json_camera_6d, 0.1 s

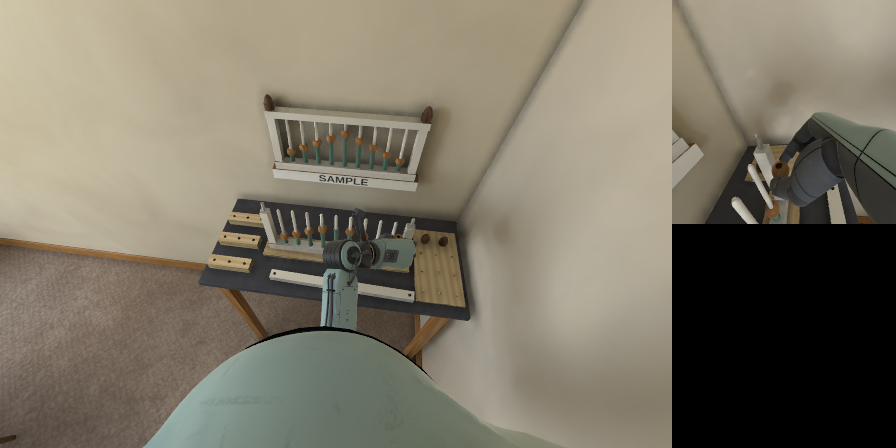R 184 48 827, 21 -14 97, 96 22 -18, 12, tips 20 35 149, 21 78 150, 8 53 81, -14 50 72. Base. Head -9 53. Camera 1687, 0 -61 -79
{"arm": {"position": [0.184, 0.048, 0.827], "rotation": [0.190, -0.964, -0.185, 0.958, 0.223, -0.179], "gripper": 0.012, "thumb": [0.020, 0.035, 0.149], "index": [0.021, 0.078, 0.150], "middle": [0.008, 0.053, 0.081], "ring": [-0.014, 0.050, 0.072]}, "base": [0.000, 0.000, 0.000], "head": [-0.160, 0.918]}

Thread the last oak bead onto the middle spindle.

{"arm": {"position": [0.138, 0.026, 0.818], "rotation": [0.179, -0.967, -0.180, 0.965, 0.208, -0.158], "gripper": 0.000, "thumb": [0.020, 0.040, 0.148], "index": [0.021, 0.073, 0.149], "middle": [0.008, 0.053, 0.080], "ring": [-0.014, 0.050, 0.071]}, "base": [0.000, 0.000, 0.000], "head": [-0.159, 0.918]}
